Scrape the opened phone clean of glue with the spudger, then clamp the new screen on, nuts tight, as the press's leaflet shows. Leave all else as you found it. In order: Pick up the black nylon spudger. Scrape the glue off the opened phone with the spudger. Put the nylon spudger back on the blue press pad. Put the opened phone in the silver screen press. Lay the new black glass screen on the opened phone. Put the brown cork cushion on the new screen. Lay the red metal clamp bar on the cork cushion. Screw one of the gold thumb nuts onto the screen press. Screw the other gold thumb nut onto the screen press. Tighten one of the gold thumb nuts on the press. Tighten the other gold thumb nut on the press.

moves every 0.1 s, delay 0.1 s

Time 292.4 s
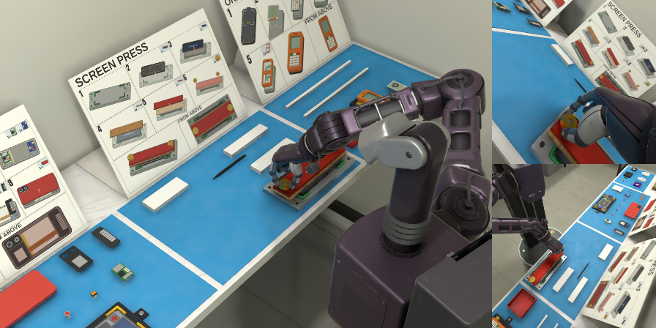C541 R522763533500600500415500553010t513523604i522554605m506538553r491536547l482535543e607700527

R498499496500520500500
R498499497500520500500t510524491i496476489
R498499498500520500500t513524491i498477490
R499499498501520499500
R499499498501516499500
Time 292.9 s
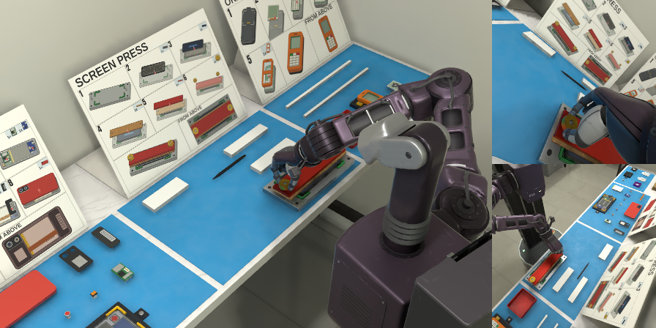C541 R522763533500600499438500579011t511523604i516555605m506538553r491536547l482535543e601700529

R498499498500511500500
R498499498500508500500t513525490e494496501
R498499498500508500500
R498499498500507500500
R498499498500507500500e493495500
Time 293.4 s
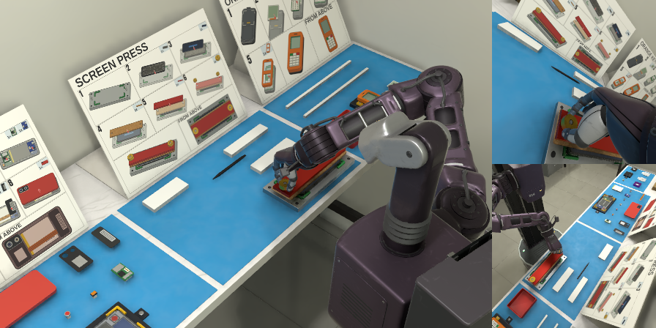C541 R522763533500600500453500588011t512523604i517555605m506538553r491536547l482535543e596699529

R499499499500498500500e504501500
Re506502500
hold
hold
hold
R499499499
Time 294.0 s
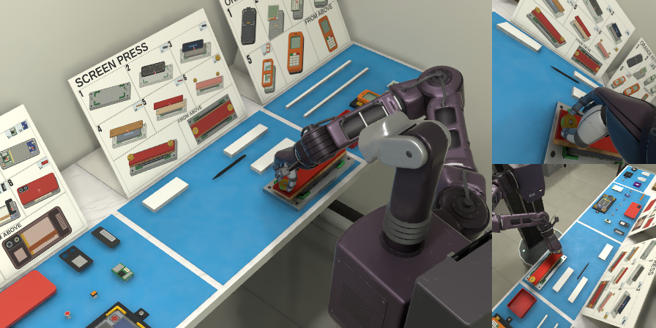C541 R522763533500600499452500588011t514522604i517555605m506538553r491536547l482535543e596699529

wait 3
Rt508518494i499482493
Rt502505499i499495499
Rt500499500i500501500
Rt501497500i501503500
R500500499t501494500i501505500
Rt501490500i499512500m500499504r500498502l500498502
Rt500492500i497508500m500498506r500498505l500499504
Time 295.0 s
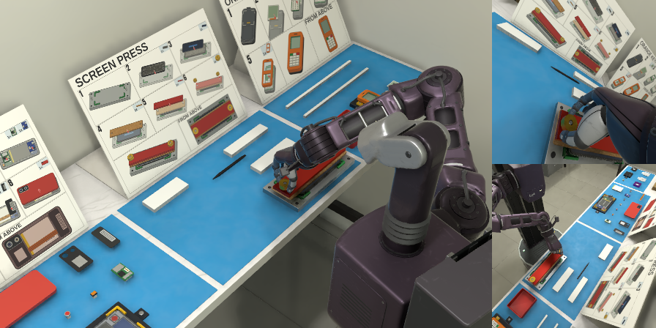C541 R522763533500600499452500588019t513517604i517559606m506538553r491536547l482535543e596699529

Rt500496500m500499507r500499504
Ri497501500m500500505r500500503l500500502
Rm500501504l500500503
R501496500500499500500r500500502
R506485506500496500500
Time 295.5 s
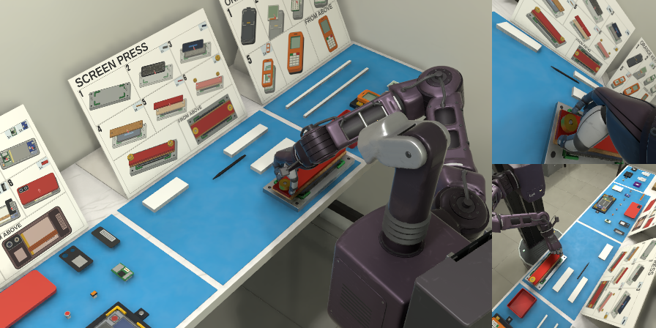C541 R522763533500600499452500588028t513511604i513567606m506537561r492534552l482533548e596699529

R513476514501491500500r500500502
R524481527501485500500r500500502l501500501
R534491537500481500500
R539498543500479500500e549509484
R539499544500478500500r500500501l500499501e541508484
